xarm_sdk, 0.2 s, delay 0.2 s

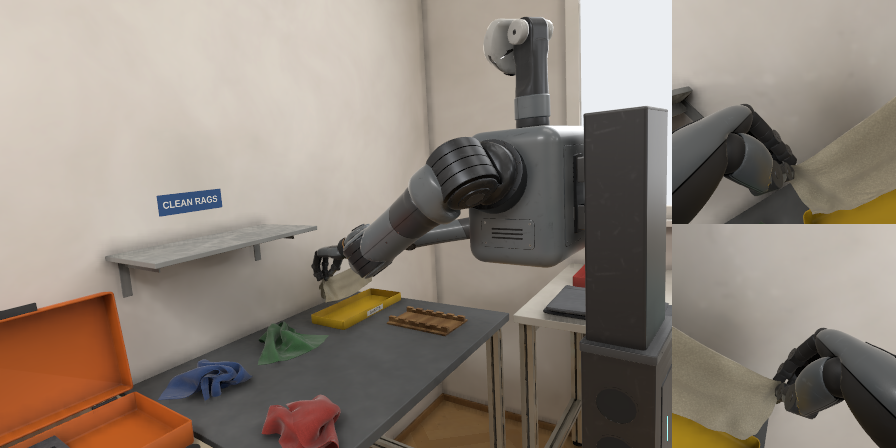R 760 -296 154, 42 3 -91, 90 6 42, 0, tips 17 46 120, 24 58 125, 6 56 124, -13 51 121. L 739 -65 149, 41 2 -91, -90 -10 -41, 0, tips 15 -40 123, 24 -52 125, 6 -52 125, -13 -48 121. Base. Camera -297 928 502, 69 -71 -13, -72 -69 -8
right.set_servo_cartesian([759.9, -296.3, 153.6, 155.0, 0.0, 93.6])
right.set_gripper_position(0)
right.move_thumb(16.9, 46.0, 120.3)
right.move_index(24.5, 58.1, 124.6)
right.move_middle(5.6, 56.2, 124.4)
right.move_ring(-12.9, 50.9, 121.3)
left.set_servo_cartesian([739.5, -65.2, 149.3, -155.5, -1.2, -84.0])
left.set_gripper_position(0)
left.move_thumb(14.9, -39.9, 122.8)
left.move_index(23.9, -52.4, 125.5)
left.move_middle(5.6, -52.4, 124.5)
left.move_ring(-12.6, -47.5, 121.1)
base.move(0.0, 0.0, 0.0)

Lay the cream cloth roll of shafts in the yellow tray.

right.set_servo_cartesian([759.5, -297.3, 140.2, 154.9, 0.1, 93.5])
right.move_thumb(21.0, 65.8, 110.3)
right.move_index(23.6, 41.0, 117.5)
right.move_middle(5.6, 47.2, 120.1)
right.move_ring(-13.0, 50.9, 121.3)
left.set_servo_cartesian([739.2, -63.3, 136.0, -155.4, -1.2, -84.0])
left.move_thumb(20.9, -68.3, 109.6)
left.move_index(21.9, -31.1, 115.4)
left.move_middle(5.6, -42.8, 119.6)
left.move_ring(-13.1, -48.2, 121.1)
